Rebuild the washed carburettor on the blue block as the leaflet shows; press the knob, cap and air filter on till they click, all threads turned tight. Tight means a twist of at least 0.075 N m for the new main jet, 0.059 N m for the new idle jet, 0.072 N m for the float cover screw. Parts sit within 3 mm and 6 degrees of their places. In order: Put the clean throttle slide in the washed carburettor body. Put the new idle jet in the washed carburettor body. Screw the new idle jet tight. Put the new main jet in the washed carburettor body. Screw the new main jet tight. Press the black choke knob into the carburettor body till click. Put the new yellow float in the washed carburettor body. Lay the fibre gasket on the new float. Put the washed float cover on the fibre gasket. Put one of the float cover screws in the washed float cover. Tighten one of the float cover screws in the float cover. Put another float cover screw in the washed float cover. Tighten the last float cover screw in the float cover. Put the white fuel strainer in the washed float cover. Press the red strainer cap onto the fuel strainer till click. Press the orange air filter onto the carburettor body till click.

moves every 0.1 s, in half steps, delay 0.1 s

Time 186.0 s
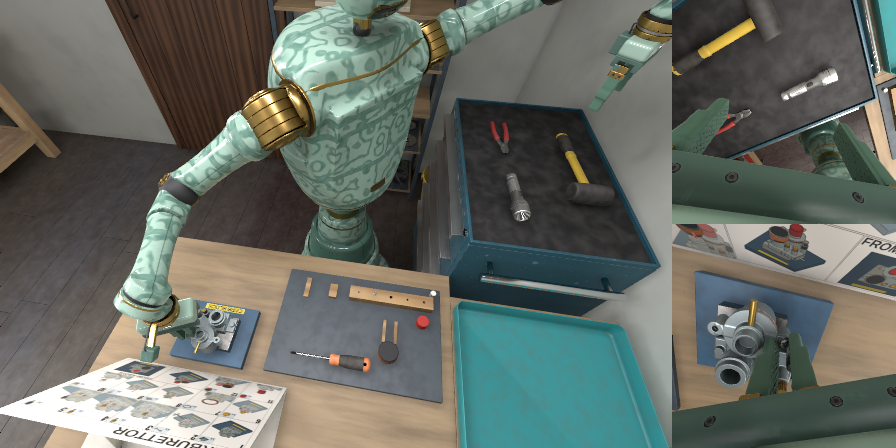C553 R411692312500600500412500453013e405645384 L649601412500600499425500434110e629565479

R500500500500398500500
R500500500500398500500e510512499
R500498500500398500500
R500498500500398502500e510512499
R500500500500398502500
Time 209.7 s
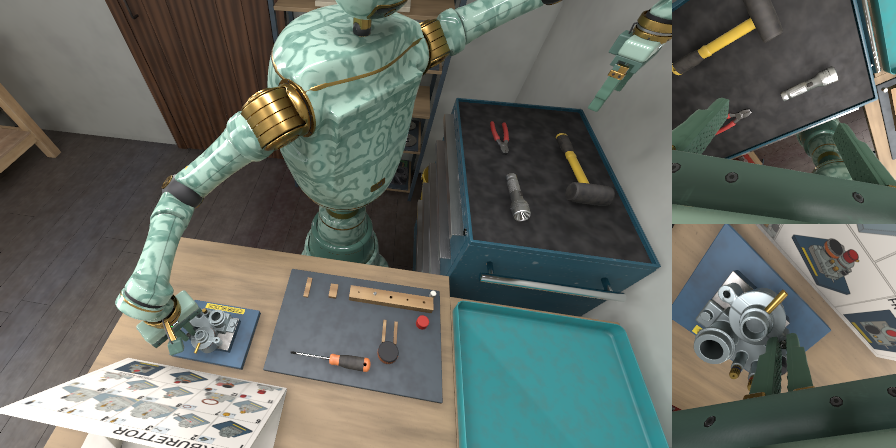C553 R411693312499600500419499442008e405645384 L649601412500600499425500434110e629565479

R500498500500554500500
R500498500500550500500
R500498500500538500500
R500498500500526500500
R500500500500498500500
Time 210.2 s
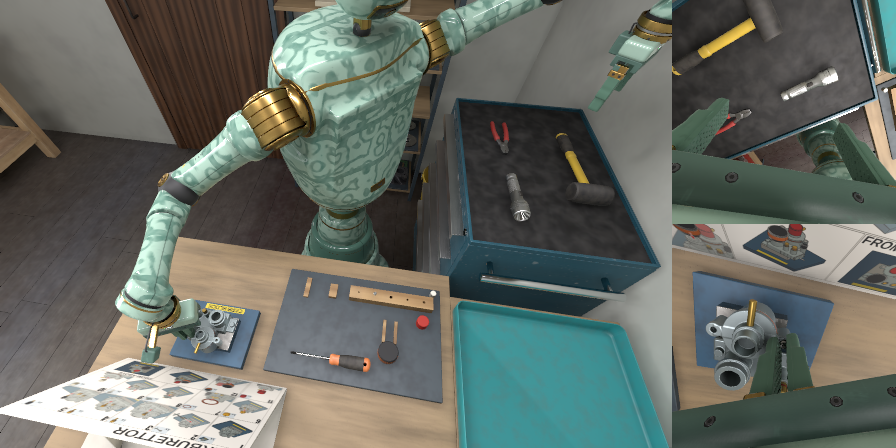C553 R411693312499600500403499477008e404643384 L649601412500600499425500434110e629565479

hold
hold
hold
hold
R500500500500532500500
R500500500500564500500e498496500
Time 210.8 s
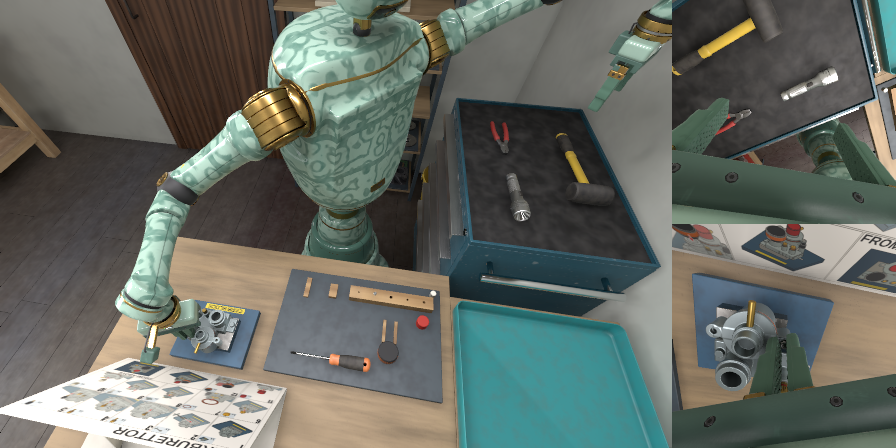C553 R411693312499600500403499477008e404643384 L649601412500600499425500434110e629565479

R500500500498574500500
R500500500498574500500
R500500502500574500500
R500500500500574500500e496494498
R500500500500574500500
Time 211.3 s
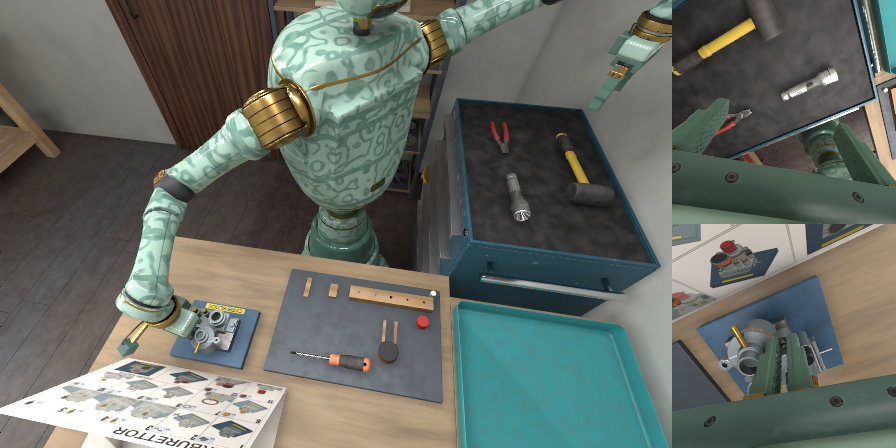C553 R411693312499600500411499546008e402641384 L649601412500600499425500434110e629565479

R500500500500574500500
R500500500498574500500e496496500
R500500500498574500500
R500500500500574498500
R500498500500574498500e498494500
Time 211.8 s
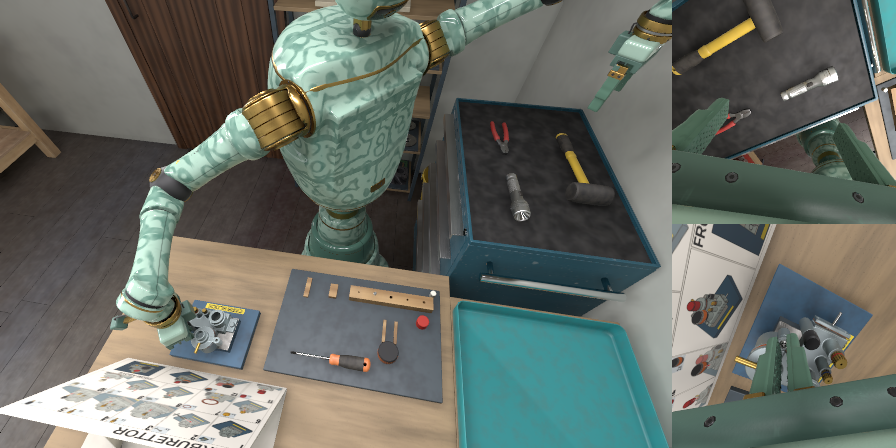C553 R412693312499600500462499593008e401638384 L649601412500600499425500434110e629566479

R500498500498572500500
R500498500498568500500
R500498500500542500500
hold
R500498500500502500500
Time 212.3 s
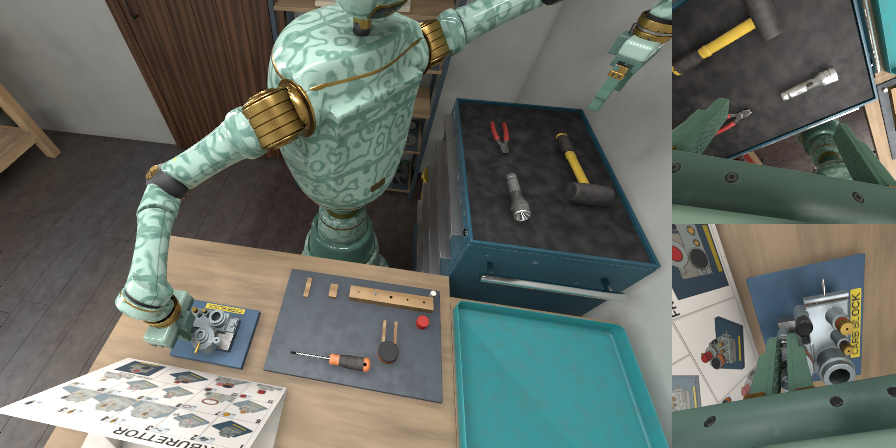C553 R412693312499600500515500599008e400637384 L649601412500600499425500434110e629565479

hold
R500498500500500500510
R500498500500500500505
hold
R498500500
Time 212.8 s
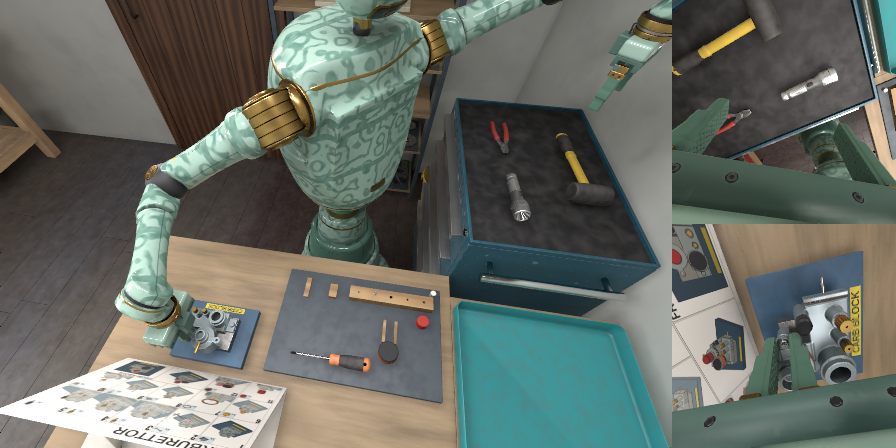C553 R412693312499600500515500599013e400637384 L649601412500600499425500434110e629565479

hold
R500500500
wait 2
R500474500
R504450502500496500500e488478497
R525438506500474500500
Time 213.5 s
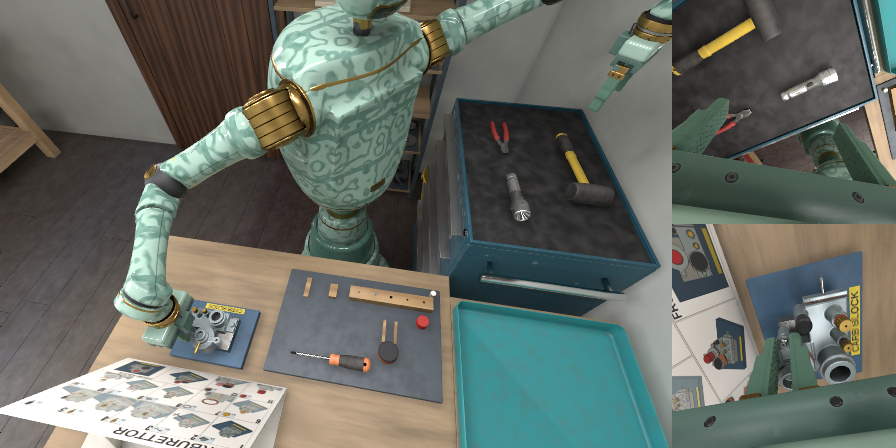C553 R412689312499600500515500599013e399634384 L649601412500600499425500434110e629565479

R551440509500450500509
R575464511500438500500
R592490515500434500500e504500478
R600502517500434500500e507508473
R600504517502434500500e509506463
